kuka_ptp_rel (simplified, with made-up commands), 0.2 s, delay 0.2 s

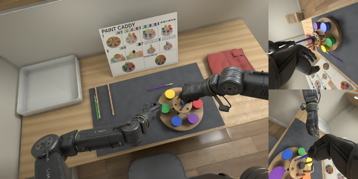R joints 105 76 -122 131 96 -39 -23, 377 -193 247, 0 1 -100, 35 94 1, 0, tips 13 31 105, 20 39 104, 5 46 106, -9 35 50, -18 34 45. L joints 53 31 -89 129 8 -60 -18, 412 -48 206, 83 -4 -55, 17 97 18, 20, tips 13 -23 104, 20 -55 105, 5 -56 105, -8 -34 56, -18 -33 50. Torso joints 791. Base. Camera 195 10 894, 40 0 -91, -22 -97 -9

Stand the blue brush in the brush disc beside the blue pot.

R: PTP_REL {A1 -1.00, A2 0.43, A3 -0.44, A4 0.24, A5 -1.13, A6 1.45, A7 -0.31}
R: GRIP(0.2)
L: GRIP(19.5)
